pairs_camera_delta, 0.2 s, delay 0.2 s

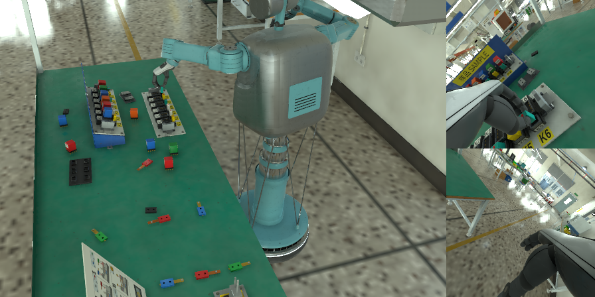R 293 -613 2406, -3 81 59, -54 -51 67, 96, tips 15 -11 123, 21 104 124, 4 105 125. L -321 -327 2342, -3 81 58, 94 -17 29, 8, tips 15 -36 124, 21 -58 125, 4 -59 125. Base. Camera 1993, 3 -81 -59

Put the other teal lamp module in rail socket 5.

R: position x=+0 y=+0 z=+0 thumb thumb_x=-1 thumb_y=-1 thumb_z=+0 middle middle_x=+0 middle_y=+1 middle_z=+0 | L: position x=+0 y=+13 z=+9 rotation rx=-0.3 ry=-0.5 rz=-0.2 grip=-8 thumb thumb_x=+1 thumb_y=-12 thumb_z=-4 index index_x=+0 index_y=+8 index_z=-3 middle middle_x=-1 middle_y=+4 middle_z=-2
